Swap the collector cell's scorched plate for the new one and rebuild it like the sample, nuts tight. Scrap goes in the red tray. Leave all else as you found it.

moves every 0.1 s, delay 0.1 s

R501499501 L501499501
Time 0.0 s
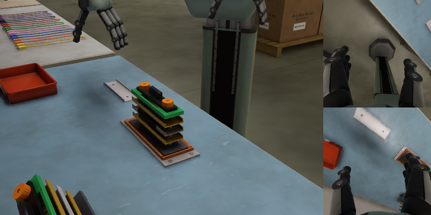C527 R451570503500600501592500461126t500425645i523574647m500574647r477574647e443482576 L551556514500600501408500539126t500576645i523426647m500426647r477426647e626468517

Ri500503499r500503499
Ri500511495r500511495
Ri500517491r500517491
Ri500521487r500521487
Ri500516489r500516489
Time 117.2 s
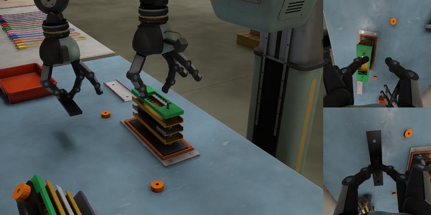C527 R436594457501600500587499549008t500486644i523587641m500512646r477579644e458493524 L493578436500600499417500445038t500529645i523398629m500473646r477402633e551480395

R501548501 L500501548501505500500
R502539501 L500501538500504500500
R502527501 L500500526500503500500r500496496
R501515500 L500499513
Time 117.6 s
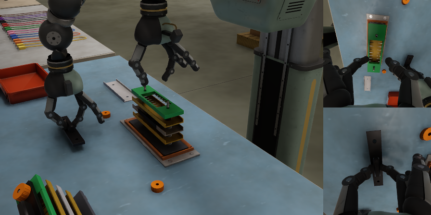C527 R436613457500600500587500549008t500486644i523587641m500512646r477579644e457505521 L492579454500600499413500450038t500529645i523398629m500473646r477402633e540479403

R501508501 L501499504
R501503501
Lr500496496
Lr500494494
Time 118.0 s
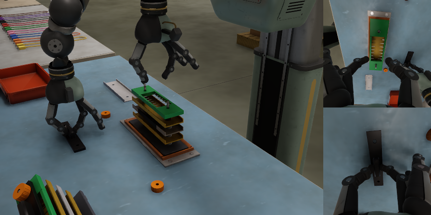C527 R436616457500600500587500549008t500486644i523587641m500511646r477579644e457508520 L493579456500600500413500451038t500529645i523398629m500473646r477402633e538479404

hold
hold
Lr500496496
hold
L501500500
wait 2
Lr500496496
hold
Lt500502501i500501501m500498501r500497498
Lt500514504i500507507m500487504r500504503
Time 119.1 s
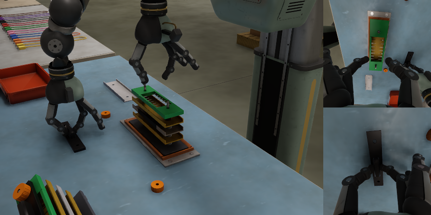C527 R436616457500600500587500549008t500486644i523587641m500512646r477579644e457508520 L493579455500600500413500451038t500529645i523398629m500473646r477402633e538479404

Lt500526505i500518513m500470504r500511508
Lt500538501i500524515m500464501r500519512
Lt500534497i500521511m500467496r500520510
Li500513506m500479496r500515507
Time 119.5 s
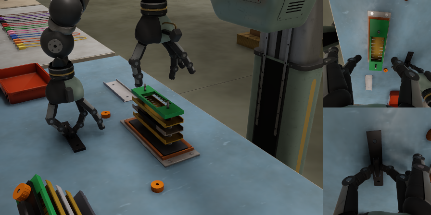C527 R436616457500600500587500549008t500486644i523587641m500512646r477579644e457508520 L493579455500600500413500451087t500551650i523413641m500447651r477411640e538479404

Lt500514496
hold
hold
L501503501t500498499i500504500m500504499r500504500
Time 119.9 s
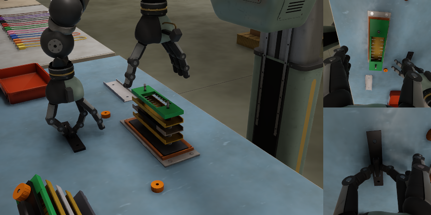C527 R436616457500600500587500549008t500486644i523587641m500512646r477579644e457508520 L493579455500600500413500451126t500574646i523425646m500426647r477425646e538479404

L501508501t500494499i500508500m500507499r500507500
L500510501t500491500i500510500m500510500r500510500
L500510501t500490500i500510500m500510500r500510500
L501510501t500491500i500510500m500510500r500510500
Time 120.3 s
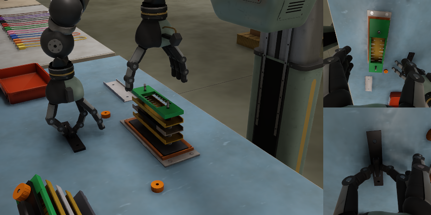C527 R436616457500600500587500549008t500486644i523587641m500512646r477579644e457508520 L493582455500600500413500451118t500569645i523434647m500433647r477433647e537481404

L501510501t500492500i500510500m500511500r500510500e497504500
L501510501t500494500i500511500m500511500r500511500
L501509500t500494500i500511500m500511500r500511500
L501510500t500493499i500512500m500511500r500511500
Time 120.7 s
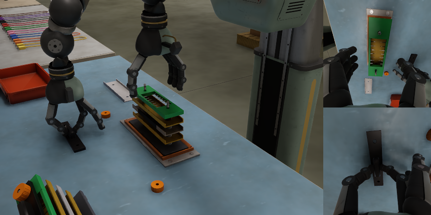C527 R436616457500600500587500549008t500486644i523587641m500511646r477579644e457508520 L493587456500600500413500451096t500559646i523446647m500446647r477446647e536483404

L501510501t500492499i500505500m500505500r500510500
L501510501t500492499i500505500m500505500r500504500
L500510501t500491500i500504500m500504500r500503500
L500510501t500497500i500501500m500501500r500501500
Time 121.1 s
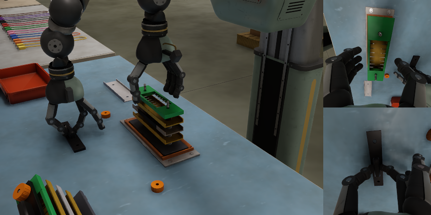C527 R436616457500600500587500549008t500486644i523587641m500511646r477579644e457508520 L493591456500600500413500451079t500552645i523456647m500455647r477457647e534486404

L501509501t500498500i500503500m500503500r500504500
L501509501t500501500i500501500m500501500r500501500
L501508500t500497500
L501505500t500495500m500501500
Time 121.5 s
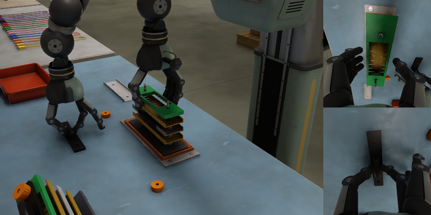C527 R436616457500600500587500549008t500486644i523587641m500511646r477579644e457508520 L493596456500600500413500451072t500548645i523459647m500458647r477459647e533489404

hold
Li500503500m500503500r500502500
Lt500492499i500505499m500505499r500505499
Rt500509496m500486494 L500500501t500498500i500502500m500502500r500501500
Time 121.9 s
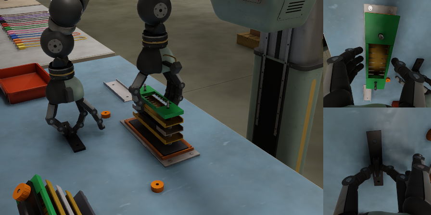C527 R436616457500600500587500549008t500486644i523587641m500512646r477579644e457508520 L493597456500600500413500451067t500544645i523459647m500459647r477459647e532490404

Rt500503499m500495498 L501503501t500496500i500503500m500503500r500503500
R501501501500499500500t500499500m500501500 L502506501t500495500i500505500m500505500r500505500
L501506501i500505500m500505500r500505500
Rt500499500 Lt500495500i500505500m500505500r500505500
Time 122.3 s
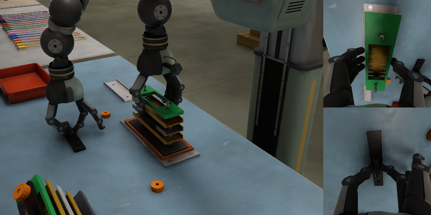C527 R436616457500600500587500550010t500485644i523587641m500513646r477579644e457508520 L493599456500600500413500451058t500539645i523463646m500463647r477463647e532491404

Rt500499500m500501500 L500501501t500495500i500505500m500505500r500505500
Rt500497500m500503500 L501500501t500495500i500505500m500505500r500505500
Rt500492500i500505496m500508500r500508496 Lt500499500i500505500m500505500r500505500
R501498501t500489500i500508494m500513500r500516491 Lt500495499i500502500m500502500r500502500
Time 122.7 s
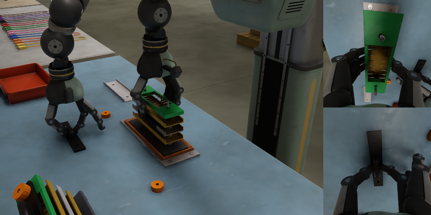C527 R436617457500600500587500550013t500483645i523587641m500514646r477579644e457508520 L493600456500600500413500451049t500535645i523469647m500469647r477469647e531492404

R501489501t500493500i500509493m500514501r500516490 Lt500485497i500506499m500506499r500506499
R502477502i500511492m500508501r500514490 Lt500476493i500510497m500510497r500510497
R504465505500497500500i500509493m500501500r500509493 Lt500475492i500511497m500511497r500512497
R507458511500493500500m500498500r500506495 Lt500475493i500513497m500513497r500513497
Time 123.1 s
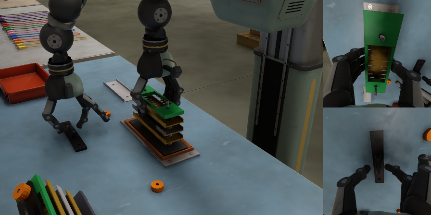C527 R436612457500600500587500550034t500475645i523596634m500527646r477595635e457505521 L493600456500600500413500451047t500534645i523470647m500470647r477470647e532492404

R514461523500485500500i500502498m500497500r500504497
R521469535500478500500r500503498
R524473541500474500500i500502498
R525474542501472500500i500503497e499468537 L500498501
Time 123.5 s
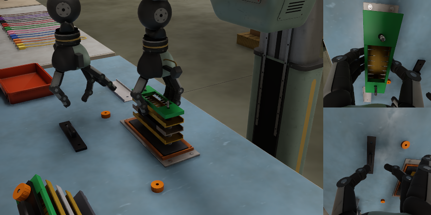C527 R441596466500600500574501567032t500474645i523600631m500524646r477602629e454491533 L493600456500600500413500451046t500533644i523470646m500470646r477469647e532492404

R525474542501472500500e503469535 L501493501
R526474542501472500500 L501487500
R525476540500473499500 L501483500
R523477537500475499500 L501481501e505487501
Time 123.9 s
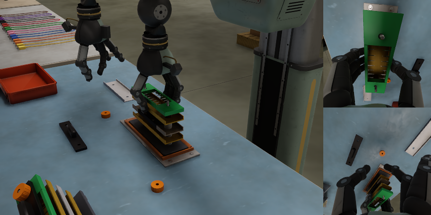C527 R452585484499600500540501592032t500474645i523600631m500524646r477603629e455477551 L493597456500600500413500451046t500533644i523470646m500470646r477469647e532490404

R518482529501481500500 L501481501e505486502
R512488520501487500500 L501481500
R506494510501493499500 L501481499
L501481500
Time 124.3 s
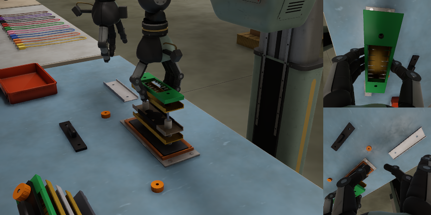C527 R460577497500600500512500599032t500474645i523600631m500524646r477603629e457471564 L493590456500600500413500451046t500533644i523470646m500470646r477470647e535485404

L501483500
L501487500
L501492501
hold
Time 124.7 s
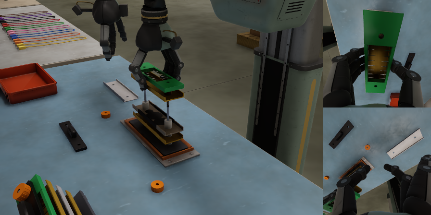C527 R460577498501600500509500600032t500474645i523600631m500524646r477603629e457470565 L493583456500600500413500451046t500533644i523470646m500470646r477469647e537481404

hold
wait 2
L502499500
R502499499
hold
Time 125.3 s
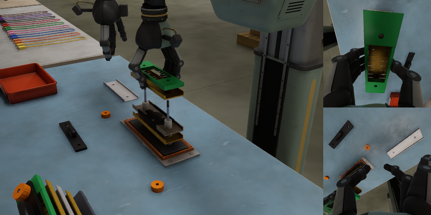C527 R460577498501600500510500600032t500474645i523600631m500524646r477603629e457470565 L493582456500600500413500451046t500533644i523470646m500470646r477469647e537481404

hold
hold
L503499494
L506499486
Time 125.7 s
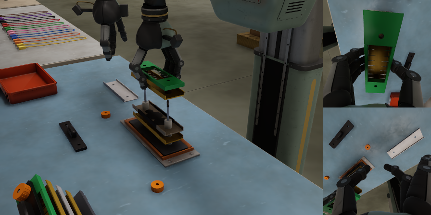C527 R460577497501600500510500600032t500474645i523600631m500524646r477603629e457470564 L493582456500600500413500451046t500533644i523470646m500470646r477469647e537481404

L510499478
L512499473
L514499467e526500481
L515499462e530500481
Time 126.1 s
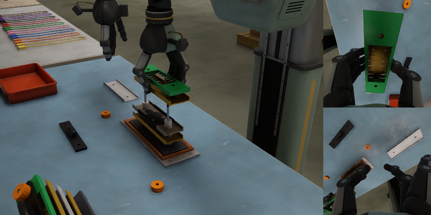C527 R460577498501600500510500600032t500474645i523600631m500524646r477603629e457470564 L496582447500600500413500451046t500533644i523470646m500470646r477469647e544482398

L516498461e532502481
L517499462e532505482
L516499461e531505484
R502500500 L516499461e530505487
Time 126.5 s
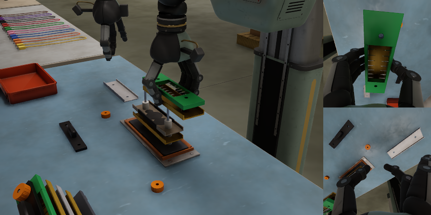C527 R460577497501600500510500600032t500474645i523600631m500524646r477603629e457470564 L503582430500600500413500451046t500533644i523470646m500470646r477469647e558482390

R508500493500497501500 L516499461
R516499483500494501500 L516501462
R526499472500490500500 L516508463
R533500464500488500500e508496459 L516515466
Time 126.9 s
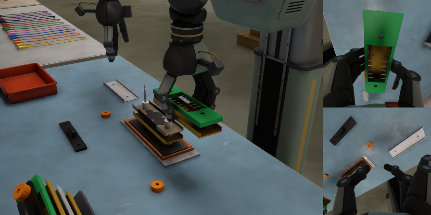C527 R463577494500600500505500600032t500474645i523600631m500524646r477603629e458470560 L509583413500600500413500451046t500533644i523470646m500470646r477469647e573486384

R537499459499486500500e512496454 L516521470
R536500460499486500500e513499455 L514525475
R532506466500487500500 L513527479
R525514474500490500500 L512528481
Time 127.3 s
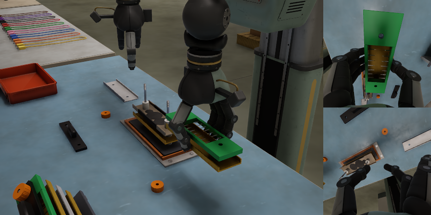C527 R478577476500600500485500599032t500474645i523600631m500524646r477603629e463468541 L515592399500600500413500451046t500533644i523470646m500470646r477469647e581492380

R515528485499494499500 L511528481e507522495
R506540495 L511527481e509523495
R501537500 L511524484e509523496
R500527502 L510521486e508520497
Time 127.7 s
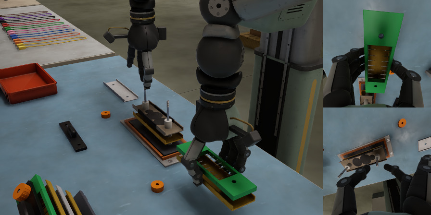C527 R485589468500600500475500597032t500474645i523600631m500524646r477603629e464476528 L520605390500600500413500451046t500533644i523470646m500470646r477469647e586501378

R501513502 L508516489e506513498
L506511493e502510499
R500499502 L503504497e501507499
L501500500e498502500
